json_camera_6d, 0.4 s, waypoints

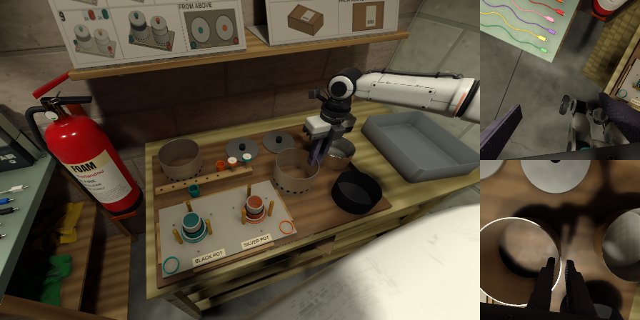R 245 0 656, 0 68 73, 96 -21 20, 18. L -446 104 131, 0 68 73, 63 -57 53, 128. Base. Head -26 47. Camera 1324, 0 -68 -73
{"right": {"position": [0.245, 0.000, 0.656], "rotation": [-0.287, -0.698, 0.656, 0.958, -0.210, 0.196], "gripper": 0.018}, "left": {"position": [-0.446, 0.104, 0.131], "rotation": [-0.778, -0.459, 0.429, 0.628, -0.571, 0.528], "gripper": 0.128}, "base": [0.000, 0.000, 0.000], "head": [-0.455, 0.820]}

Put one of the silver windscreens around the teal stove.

{"right": {"position": [0.245, 0.001, 0.657], "rotation": [-0.288, -0.704, 0.649, 0.958, -0.213, 0.194], "gripper": 0.012}, "left": {"position": [-0.447, 0.104, 0.131], "rotation": [-0.778, -0.459, 0.429, 0.628, -0.571, 0.528], "gripper": 0.128}, "base": [0.000, 0.000, 0.000], "head": [-0.455, 0.820]}
